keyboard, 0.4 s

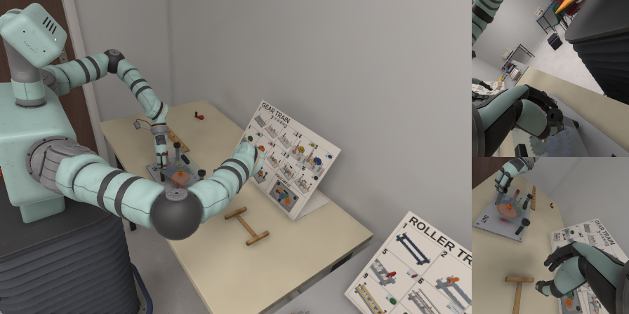R 50 639 726, 0 100 -1, 1 1 100, 28, tips 13 19 104, 20 59 105, 5 59 105. L -232 712 907, 0 100 2, -35 -2 94, 21, tips 13 -23 104, 21 -56 105, 5 -57 104. Base. Camera 807, 4 59 81, 100 -7 0

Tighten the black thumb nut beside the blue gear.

R> w1 L> a1 r1 s1 e48 j1 x13 thumb -3 22 10 index 1 -13 5 middle 0 -10 4
